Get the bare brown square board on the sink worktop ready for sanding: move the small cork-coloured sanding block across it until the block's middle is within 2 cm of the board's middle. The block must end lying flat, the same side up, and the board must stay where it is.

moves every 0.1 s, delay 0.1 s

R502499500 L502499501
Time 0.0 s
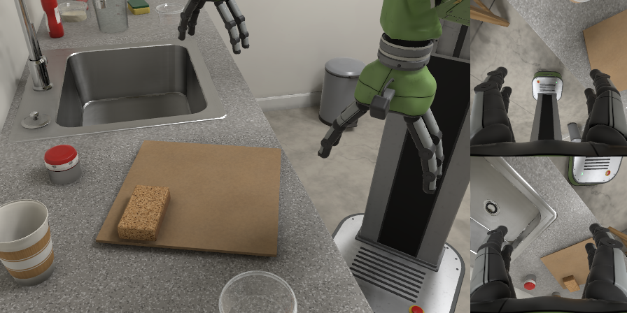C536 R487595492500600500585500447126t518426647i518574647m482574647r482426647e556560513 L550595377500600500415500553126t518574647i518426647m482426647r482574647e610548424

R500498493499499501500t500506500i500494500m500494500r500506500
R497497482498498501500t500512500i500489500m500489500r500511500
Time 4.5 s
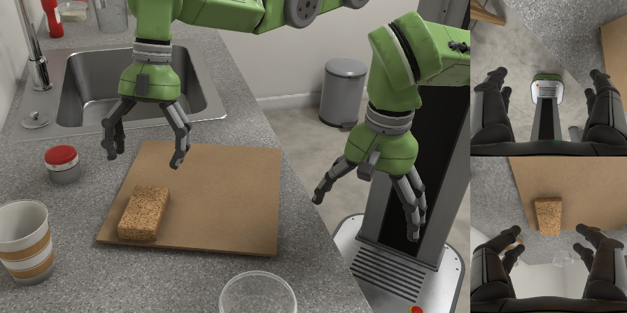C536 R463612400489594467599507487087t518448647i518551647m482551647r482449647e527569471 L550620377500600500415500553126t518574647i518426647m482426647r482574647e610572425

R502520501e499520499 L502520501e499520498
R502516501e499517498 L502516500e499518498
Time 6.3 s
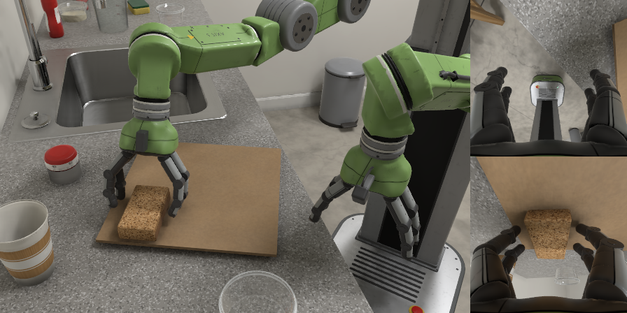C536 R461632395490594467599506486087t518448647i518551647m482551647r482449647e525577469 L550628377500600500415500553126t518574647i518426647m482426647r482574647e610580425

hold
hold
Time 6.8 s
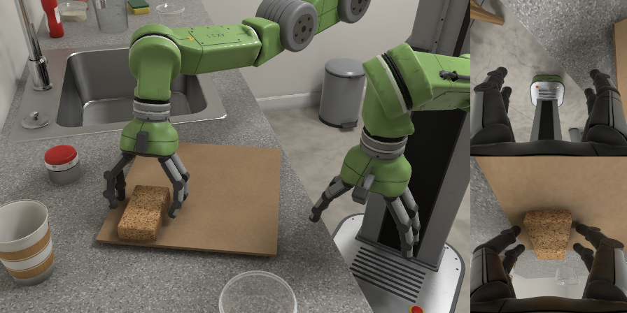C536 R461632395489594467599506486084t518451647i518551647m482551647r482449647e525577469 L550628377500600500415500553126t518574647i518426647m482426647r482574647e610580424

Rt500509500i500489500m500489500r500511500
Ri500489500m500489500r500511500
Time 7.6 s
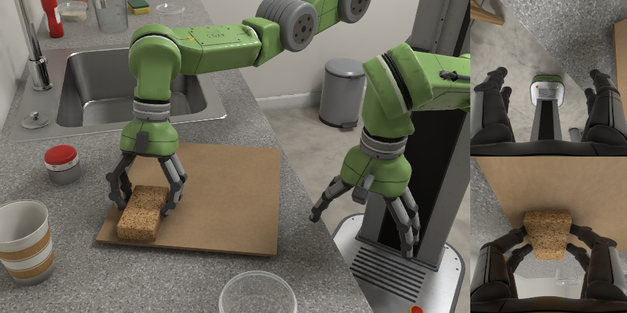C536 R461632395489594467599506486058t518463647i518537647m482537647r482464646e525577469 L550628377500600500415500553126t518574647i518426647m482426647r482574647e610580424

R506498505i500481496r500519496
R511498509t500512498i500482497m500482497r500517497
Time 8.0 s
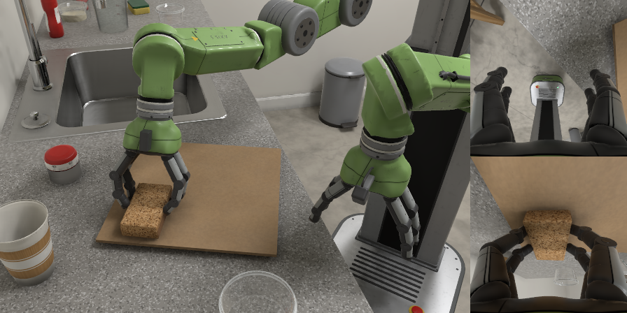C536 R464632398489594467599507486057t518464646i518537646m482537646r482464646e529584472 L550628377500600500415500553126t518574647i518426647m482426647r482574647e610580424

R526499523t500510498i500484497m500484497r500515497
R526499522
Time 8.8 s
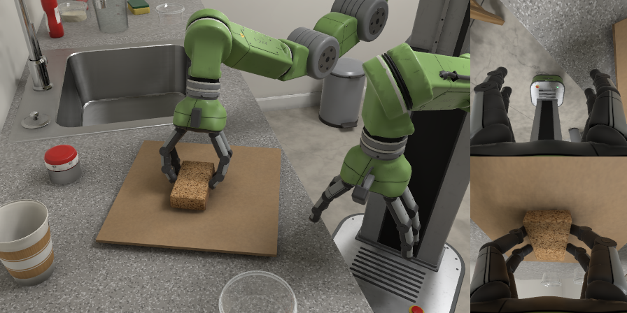C536 R482632415489594466599507486057t518464646i518537646m482537646r482464646e543601485 L550628377500600500415500553126t518574647i518426647m482426647r482574647e610580424

hold
hold
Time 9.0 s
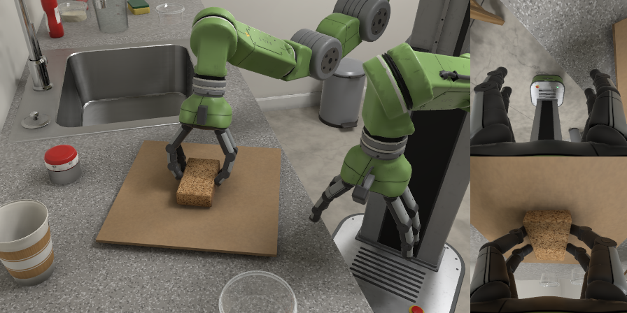C536 R484632416489594467599507486057t518464646i518537646m482537646r482464646e544602486 L550628377500600500415500553126t518574647i518426647m482426647r482574647e610580424

hold
R502499501
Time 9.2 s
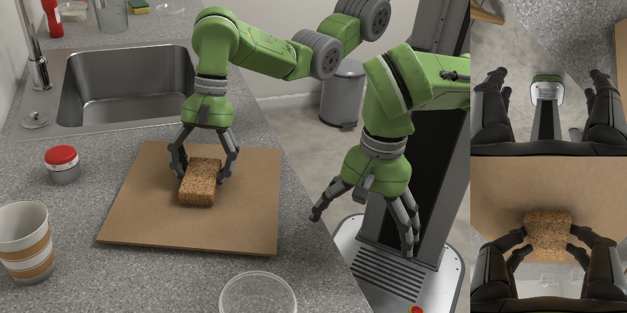C536 R484632416489594467599507486057t518464646i518537646m482537646r482464646e544601486 L550628377500600500415500553126t518574647i518426647m482426647r482574647e610580424

hold
Rt500506499i500492499m500492499r500508499
Rt500501500i500499500m500499500r500501500
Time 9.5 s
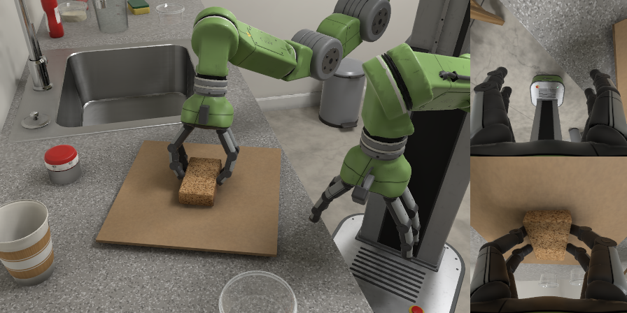C536 R484632416489594467599506486060t518462646i518538647m482538647r482463646e544601486 L550628377500600500415500553126t518574647i518426647m482426647r482574647e610580424

Rt500499500i500501500m500501500r500499500
Rt500498500i500501500m500501500r500498500
Rt500498500i500502500m500502500r500498500
Rt500497500i500503500m500503500r500497500
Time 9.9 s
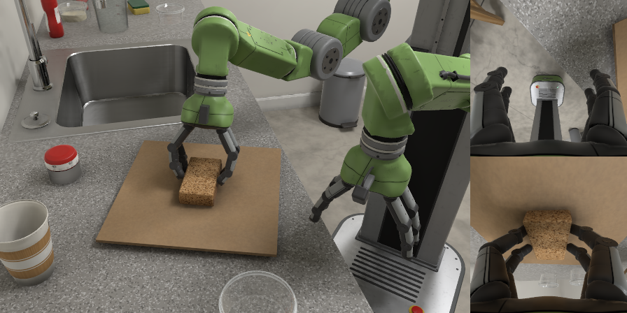C536 R484632416489594467599506486061t518461646i518539647m482539647r482462646e544601486 L550628377500600500415500553126t518574647i518426647m482426647r482574647e610580424

Rt500492500i500508500m500508500r500492500
Rt500489500i500511500m500510500r500489500
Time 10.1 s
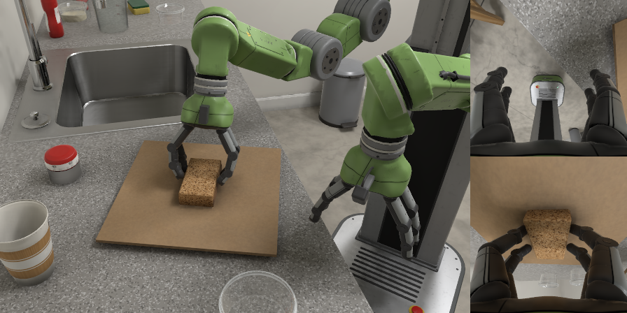C536 R484632416489594467599506486064t518460646i518540647m482540647r482460646e544601486 L550628377500600500415500553126t518574647i518426647m482426647r482574647e610580424

Ri500509500
hold
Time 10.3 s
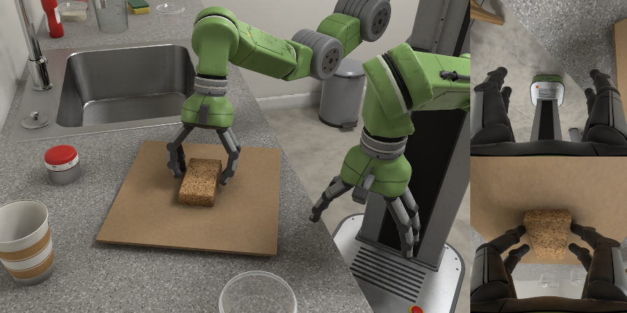C536 R484632416489594467599506486078t518453646i518547647m482547647r482453647e544601486 L550628377500600500415500553126t518574647i518426647m482426647r482574647e610580424

Rt500499500
hold
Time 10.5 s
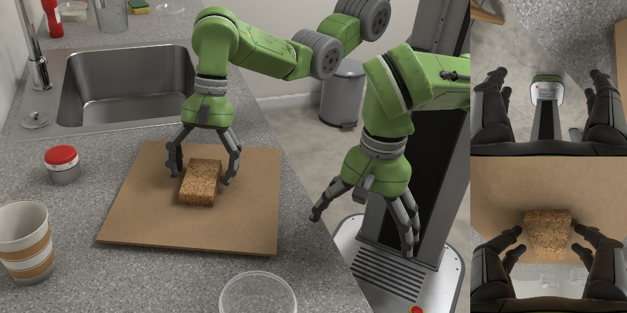C536 R484632416489594467599506486084t518450646i518550647m482549647r482450646e544601486 L550628377500600500415500553126t518574647i518426647m482426647r482574647e610580424

R502494502
R503484506
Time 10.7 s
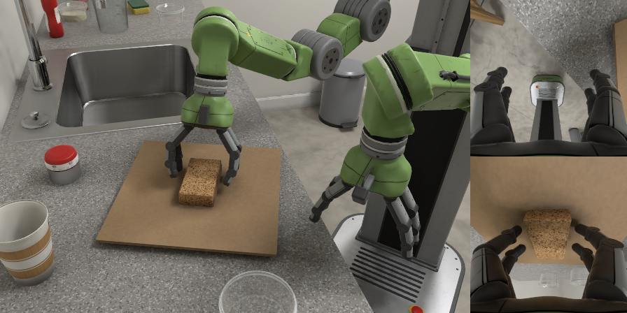C536 R484631417489594467599506486084t518450646i518550647m482549647r482450646e544601486 L550628377500600500415500553126t518574647i518426647m482426647r482574647e610580424

R506472510
R510460514
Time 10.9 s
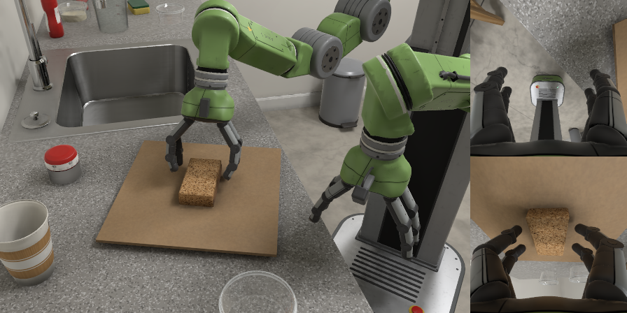C536 R485626419489594467599506486084t518450646i518550647m482549647r482450646e544600486 L550628377500600500415500553126t518574647i518426647m482426647r482574647e610580424

R514454517
R518453517
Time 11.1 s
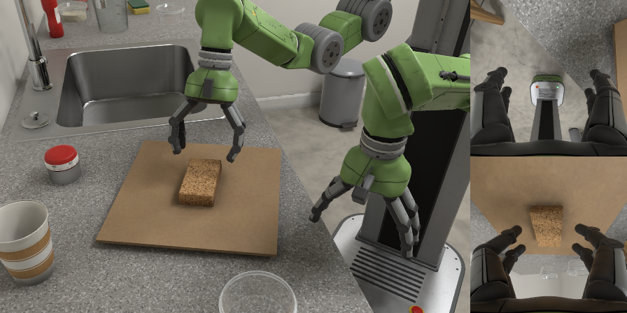C536 R487616422489593466599507486084t518450646i518550647m482549647r482450646e545596488 L550628377500600500415500553126t518574647i518426647m482426647r482574647e610580424

R519459515
R518467511
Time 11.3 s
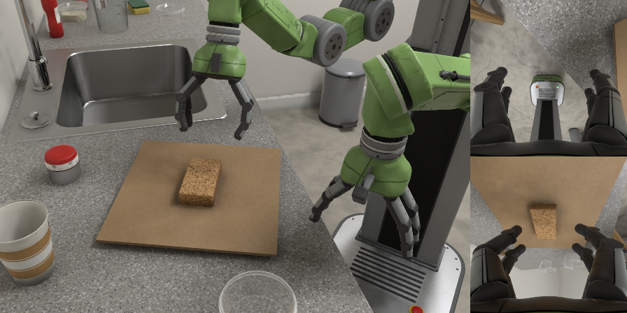C536 R491607425489593466599507486084t518450646i518550647m482549647r482450646e546592489 L551628377500600500415500553126t518574647i518426647m482426647r482574647e610580424

R513479507
R507491503
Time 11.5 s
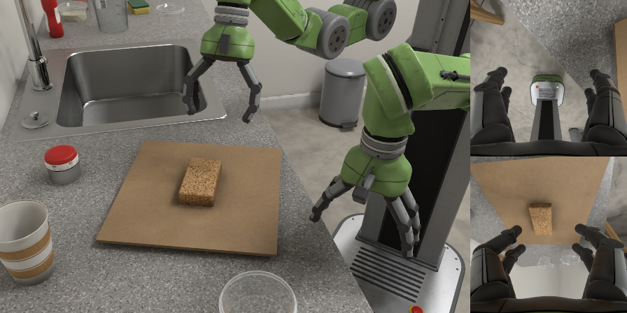C536 R494602427489593466599507486084t518450646i518550647m482549647r482450646e547589490 L551628377500600500415500553126t518574647i518426647m482426647r482574647e610580424

R503498501
hold
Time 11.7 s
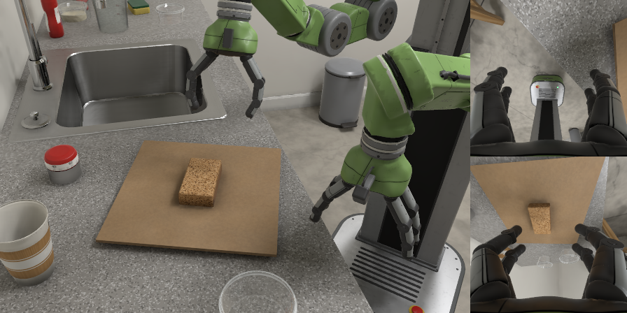C536 R494602427489594467599507486084t518450646i518550647m482549647r482450646e547589490 L551628377500600500415500553126t518574647i518426647m482426647r482574647e610580424

hold
hold
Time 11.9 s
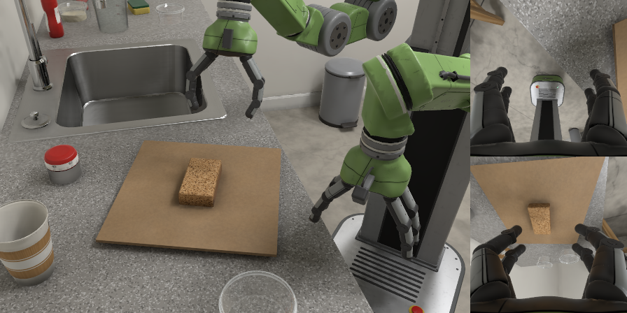C536 R494602427489594467599506486084t518450646i518550647m482549647r482450646e547589490 L550628377500600500415500553126t518574647i518426647m482426647r482574647e610580424

hold
hold
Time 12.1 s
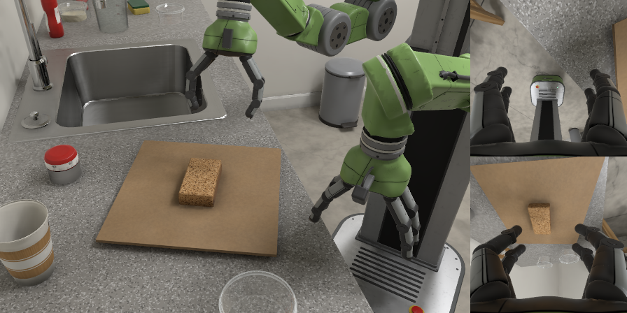C536 R494602427489594467599506486084t518450646i518550647m482549647r482450646e547589490 L550628377500600500415500553126t518574647i518426647m482426647r482574647e610580424

hold
hold
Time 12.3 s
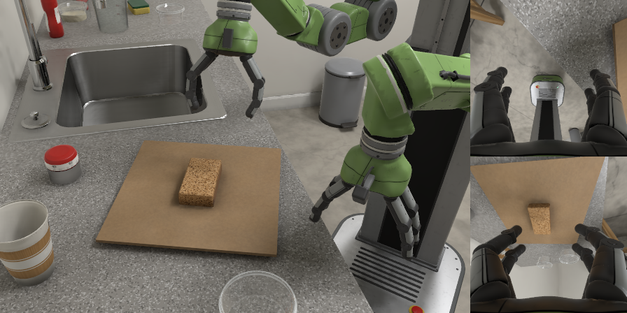C536 R494602427489594467599506486084t518450646i518550647m482549647r482450646e547589490 L550628377500600500415500553126t518574647i518426647m482426647r482574647e610580424

hold
hold
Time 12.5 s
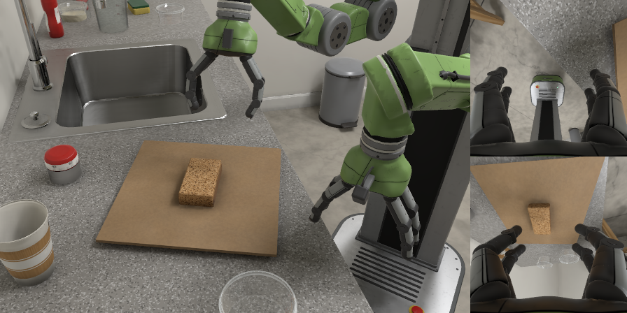C536 R494602427489594467599506486084t518450646i518550647m482549647r482450646e547589490 L550628377500600500415500553126t518574647i518426647m482426647r482574647e610580424

done
